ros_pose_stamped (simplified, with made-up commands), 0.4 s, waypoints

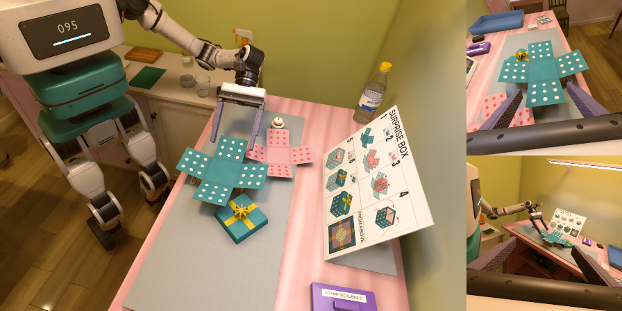R 281 -252 278, 49 84 -22, 87 -49 8, 128. L 561 199 78, 39 -68 -62, -87 -50 0, 103. Base. Camera 968 -212 637, -48 49 -73, 70 71 2
right_pose: {position: {x: 0.2808, y: -0.2517, z: 0.2779}, orientation: {x: -0.660, y: -0.416, z: -0.555, w: 0.289}}
right_gripper: {position: 0.1280}
left_pose: {position: {x: 0.5614, y: 0.1989, z: 0.0785}, orientation: {x: 0.780, y: -0.449, z: 0.377, w: 0.218}}
left_gripper: {position: 0.1025}
base: {forward: 0.0000, left: 0.0000, turn_left: 0.000}

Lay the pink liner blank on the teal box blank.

right_pose: {position: {x: 0.2807, y: -0.2518, z: 0.2779}, orientation: {x: -0.660, y: -0.416, z: -0.555, w: 0.289}}
left_pose: {position: {x: 0.5684, y: 0.2584, z: 0.0979}, orientation: {x: 0.791, y: -0.417, z: 0.397, w: 0.208}}
